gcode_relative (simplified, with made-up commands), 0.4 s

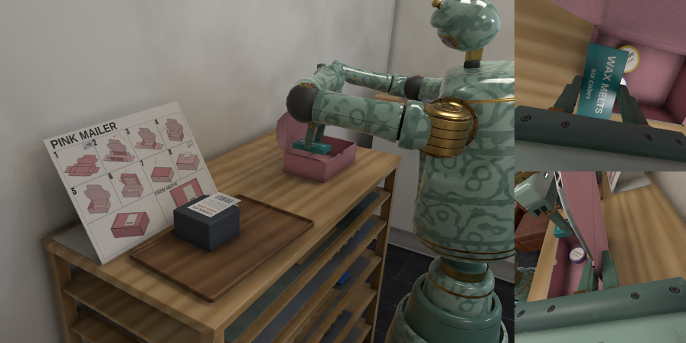R 579 -153 167, -4 86 -50, 100 5 0, 8. L 496 11 117, 18 0 -98, -2 -100 -1, 54. Base. Camera -126 1254 606, 51 -76 -39, -83 -56 2

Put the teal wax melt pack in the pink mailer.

T1 G91 G1 X0.0 Y0.0 Z0.0 A0.0 B0.0 C0.0 S0.0
T2 G91 G1 X7.7 Y-91.5 Z-3.5 A0.0 B0.0 C0.7 S51.8
